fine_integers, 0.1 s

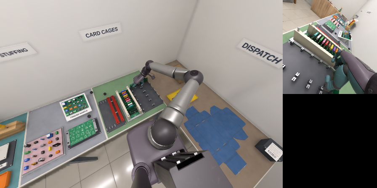R 535 -36 108, 1 2 -100, -15 99 2, 30, tips 16 16 107, 16 78 108, 6 44 74, -10 40 66, -21 39 59. Base. Camera 9 128 823, 52 -19 -84, -34 -94 0
53473,-3628,10841,-2338,31208,264,3028,1616,1562,10711,1585,7822,10760,645,4358,7381,-974,4011,6610,-2116,3901,5931,0,0,0

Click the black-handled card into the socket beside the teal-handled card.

58961,-8205,10962,-2331,31214,233,3014,1611,1573,10704,1589,7892,10762,647,4356,7361,-976,4011,6622,-2159,3911,5893,0,-2,0
